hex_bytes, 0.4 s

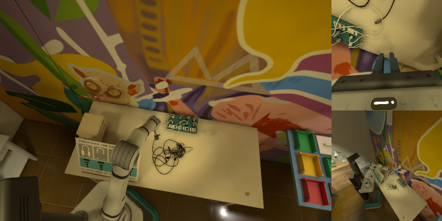R -23 1237 564, -5 94 35, -92 9 -38, 13. Base. Camera 2194, 5 87 49, 100 -6 0

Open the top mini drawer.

5A6D607FF6F697A54CE82800800800
